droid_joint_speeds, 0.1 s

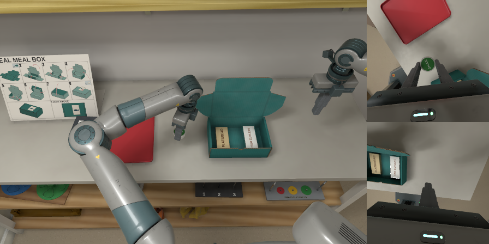R joints 127 40 -113 93 -63 92 -132, 609 -262 227, 0 -1 -100, 0 -100 1, 0. L joints 102 42 -89 107 -84 102 -45, 587 245 126, 5 14 -99, 94 -34 0, 49. Torso joints 610. Base. Camera -7 218 972, 61 1 -80, 0 -100 -1

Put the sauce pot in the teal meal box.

[0.00, 0.01, 0.00, 0.01, 0.00, 0.00, 0.00, 1.00, 0.19, -0.51, -0.23, -0.14, 0.18, -0.20, 0.36, 0.64, 0.002, 0.000, 0.000, 0.00]
